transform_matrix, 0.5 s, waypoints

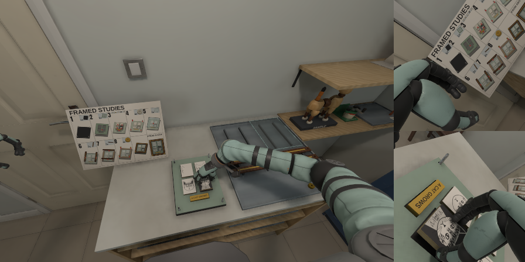R 402 -121 49, 0 0 -100, 2 100 0, 43, tips 13 10 105, 20 61 104, 5 70 106. L 440 447 312, 0 0 -100, -97 25 0, 30, tips 12 -18 104, 17 -61 105, 4 -61 105. Base. Head -12 42. Camera 83 -16 667, 71 -15 -69, -20 -98 0
right matrix: -1.000 0.016 0.001 0.402 0.016 1.000 0.002 -0.121 -0.001 0.002 -1.000 0.049; gripper: 0.043; thumb: 0.013 0.010 0.105; index: 0.020 0.061 0.104; middle: 0.005 0.070 0.106
left matrix: -0.246 -0.969 -0.002 0.440 -0.969 0.246 0.001 0.447 -0.001 0.002 -1.000 0.312; gripper: 0.030; thumb: 0.012 -0.018 0.104; index: 0.017 -0.061 0.105; middle: 0.004 -0.061 0.105
base: 0.000 0.000 0.000
head: -0.201 0.742

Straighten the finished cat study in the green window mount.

right matrix: -1.000 -0.009 -0.014 0.403 -0.010 0.997 0.074 -0.122 0.014 0.074 -0.997 0.040; gripper: 0.027; thumb: 0.014 0.022 0.103; index: 0.020 0.060 0.104; middle: 0.005 0.058 0.103
left gripper: 0.031; index: 0.017 -0.060 0.105
